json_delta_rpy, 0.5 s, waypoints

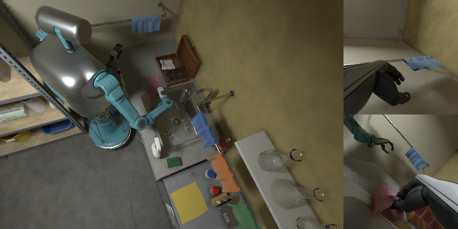R 400 -328 53, 33 46 -82, 46 68 57, 0, tips 14 39 125, 22 51 126, 4 47 125. L 427 101 190, 97 21 -11, -11 -2 -99, 33, tips 15 -23 124, 21 -71 125, 4 -71 125. Base. Camera -234 -733 1278, 40 14 -91, 61 -78 15

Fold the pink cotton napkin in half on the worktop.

{"right": {"position": {"x": 2.9, "y": 4.3, "z": 7.0}, "rotation": {"roll": -2.3, "pitch": 1.0, "yaw": -0.6}, "thumb": {"thumb_x": 3.8, "thumb_y": 25.8, "thumb_z": -11.4}, "index": {"index_x": -3.7, "index_y": -18.5, "index_z": -8.4}, "middle": {"middle_x": 1.2, "middle_y": -5.9, "middle_z": -2.9}}, "left": {"position": {"x": -0.1, "y": 0.0, "z": 0.0}, "thumb": {"thumb_x": 0.2, "thumb_y": -0.3, "thumb_z": 0.0}, "index": {"index_x": 0.0, "index_y": -0.1, "index_z": 0.0}, "middle": {"middle_x": 0.0, "middle_y": -0.1, "middle_z": 0.0}}, "base": {"forward": 0.0, "left": 0.1, "turn_left": 0.0}}
